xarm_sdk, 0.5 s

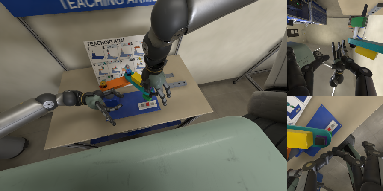R 355 -106 1091, -1 -1 -100, -68 -74 1, 7, tips 0 -14 144, 23 77 145, 0 10 146, -23 78 145. L 355 47 1071, -28 -96 0, 96 -28 0, 30, tips 0 25 145, 23 -102 129, 0 -23 147, -23 -102 129. Base. Camera 120 -14 1487, 49 -11 -86, -22 -98 0
right.set_servo_cartesian([355.4, -106.1, 1091.2, 179.3, 0.1, -42.5])
right.set_gripper_position(45)
right.move_thumb(0.0, -14.4, 144.4)
right.move_index(23.0, 77.2, 145.2)
right.move_middle(0.0, 9.9, 146.2)
right.move_ring(-23.0, 77.6, 145.4)
left.set_servo_cartesian([355.0, 47.3, 1071.0, -133.1, 89.7, 120.8])
left.set_gripper_position(201)
left.move_thumb(0.0, 24.7, 144.9)
left.move_index(23.0, -102.3, 129.5)
left.move_middle(0.0, -22.9, 146.8)
left.move_ring(-23.0, -102.3, 129.5)
base.move(0.0, 0.0, 0.0)

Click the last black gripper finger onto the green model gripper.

right.set_servo_cartesian([345.1, -28.0, 1092.0, 179.5, 0.2, -9.6])
right.set_gripper_position(0)
right.move_thumb(0.0, -4.1, 140.2)
right.move_index(23.0, 77.1, 145.3)
right.move_middle(0.0, -4.6, 139.0)
left.set_servo_cartesian([355.1, 48.0, 1071.0, -136.2, 89.7, 117.7])
left.move_thumb(0.0, 24.8, 144.8)
left.move_index(23.0, -102.0, 129.8)
left.move_middle(0.0, -23.5, 146.8)
left.move_ring(-23.0, -102.3, 129.6)
